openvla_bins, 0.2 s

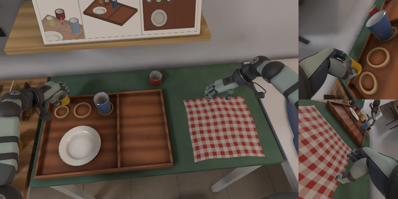R 277 -5 845, -1 54 84, -100 2 -2, 64, tips 12 1 104, 18 77 105, 3 77 105, -10 78 102. L -334 -6 803, 8 37 93, -37 88 -31, 36, tips 13 -19 104, 17 -66 105, 3 -68 105, -11 -63 102. Base. Camera 755, 0 -54 -84

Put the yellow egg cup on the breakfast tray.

128 128 128 128 128 128 202 128 128 128 128 128 128 128 128 128 128 128 128 118 144 122 128 128 128 67 128 128 128 128 128 128 128 128 128 128 128 128 128 128 128
